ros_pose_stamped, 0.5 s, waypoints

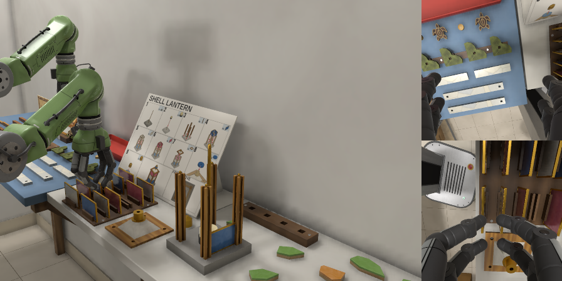R 341 20 110, 1 0 -100, 95 31 1, 12, tips 18 -14 146, 18 14 146, -18 15 147, -18 -14 146. L 359 402 223, 0 0 -100, 0 -100 0, 126, tips 18 74 147, 18 -74 147, -18 -74 147, -18 74 147. Base. Camera 112 -1048 561, 45 84 -30, 88 -47 1
right_pose: {position: {x: 0.3408, y: 0.0201, z: 0.1101}, orientation: {x: 0.586, y: 0.811, z: 0.003, w: 0.005}}
right_gripper: {position: 0.0116}
right_thumb: {thumb_x: 0.0181, thumb_y: -0.0139, thumb_z: 0.1463}
right_index: {index_x: 0.0184, index_y: 0.0137, index_z: 0.1464}
right_middle: {middle_x: -0.0184, middle_y: 0.0145, middle_z: 0.1470}
right_ring: {ring_x: -0.0184, ring_y: -0.0140, ring_z: 0.1462}
left_pose: {position: {x: 0.3593, y: 0.4015, z: 0.2234}, orientation: {x: 1.000, y: 0.000, z: -0.001, w: 0.000}}
left_gripper: {position: 0.1261}
left_thumb: {thumb_x: 0.0184, thumb_y: 0.0740, thumb_z: 0.1466}
left_index: {index_x: 0.0184, index_y: -0.0741, index_z: 0.1465}
left_middle: {middle_x: -0.0184, middle_y: -0.0741, middle_z: 0.1465}
left_ring: {ring_x: -0.0184, ring_y: 0.0741, ring_z: 0.1465}
base: {forward: 0.0000, left: 0.0000, turn_left: 0.000}

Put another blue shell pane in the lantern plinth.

right_pose: {position: {x: 0.3219, y: 0.0287, z: 0.0963}, orientation: {x: 0.615, y: 0.788, z: -0.002, w: 0.000}}
right_gripper: {position: 0.0119}
right_thumb: {thumb_x: 0.0181, thumb_y: -0.0133, thumb_z: 0.1463}
right_index: {index_x: 0.0184, index_y: 0.0142, index_z: 0.1465}
right_middle: {middle_x: -0.0184, middle_y: 0.0142, middle_z: 0.1471}
right_ring: {ring_x: -0.0184, ring_y: -0.0143, ring_z: 0.1462}
left_pose: {position: {x: 0.3594, y: 0.4016, z: 0.2234}, orientation: {x: 1.000, y: 0.000, z: -0.001, w: 0.000}}
base: {forward: 0.0000, left: 0.0001, turn_left: 0.000}
